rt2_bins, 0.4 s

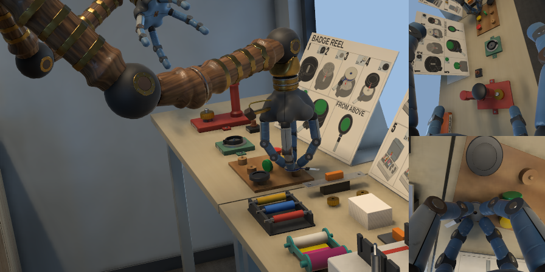R 746 -143 45, 0 0 -100, 51 86 0, 20, tips 0 -21 177, 20 0 177, 0 18 176, -22 0 177. L 634 401 297, 30 -78 -56, -93 -38 3, 195, tips 0 110 179, 110 0 179, 0 -110 179, -110 0 179. Camera 138 -1574 621, 26 92 -30, 95 -30 -11

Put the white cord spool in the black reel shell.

0 127 130 139 128 128 128 230 128 127 128 129 128 129 128 128 128 126 128 129 128 128 128 128 128 128 0 128 128 128 128 128 128 128 128 128 128 128 128
